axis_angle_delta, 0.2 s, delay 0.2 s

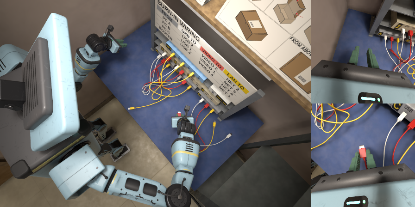R 486 -293 102, 31 39 -87, 79 -62 0, 19. L 513 244 185, 72 0 -70, -1 -100 -1, 24. Base. Camera 225 -379 1166, 19 21 -96, 76 -65 0

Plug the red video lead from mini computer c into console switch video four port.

right position: 6.8 -2.6 2.9; rotation: 0.00 0.00 -1.00 32.1; gripper: 0.0
left position: 0.0 0.0 0.0
